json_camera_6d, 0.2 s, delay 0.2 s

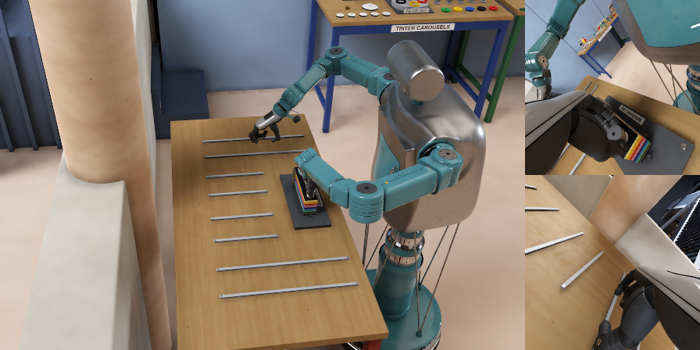R 9 -125 2207, -2 79 61, -99 7 -13, 32, tips 15 14 109, 16 79 110, 6 43 74. L 168 53 1943, -2 79 61, -16 60 -79, 22, tips 15 -28 124, 21 -65 125, 4 -65 125. Base. Camera 1333, 2 -79 -61
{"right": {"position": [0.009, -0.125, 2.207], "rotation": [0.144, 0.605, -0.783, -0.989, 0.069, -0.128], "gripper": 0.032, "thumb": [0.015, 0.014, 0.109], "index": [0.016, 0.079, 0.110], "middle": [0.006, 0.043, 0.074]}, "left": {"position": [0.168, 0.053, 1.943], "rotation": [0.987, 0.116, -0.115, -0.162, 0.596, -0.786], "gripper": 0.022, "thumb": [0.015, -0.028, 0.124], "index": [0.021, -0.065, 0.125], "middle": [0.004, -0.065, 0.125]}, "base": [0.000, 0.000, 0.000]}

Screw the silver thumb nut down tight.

{"right": {"position": [0.008, -0.125, 2.207], "rotation": [0.144, 0.605, -0.783, -0.989, 0.069, -0.128], "gripper": 0.032, "thumb": [0.015, 0.014, 0.109], "index": [0.015, 0.080, 0.110], "middle": [0.006, 0.043, 0.074]}, "left": {"position": [0.167, 0.054, 1.943], "rotation": [0.523, 0.531, -0.666, -0.852, 0.299, -0.431], "gripper": 0.007, "thumb": [0.015, -0.043, 0.120], "index": [0.020, -0.055, 0.122], "middle": [0.004, -0.061, 0.123]}, "base": [0.000, 0.000, 0.000]}
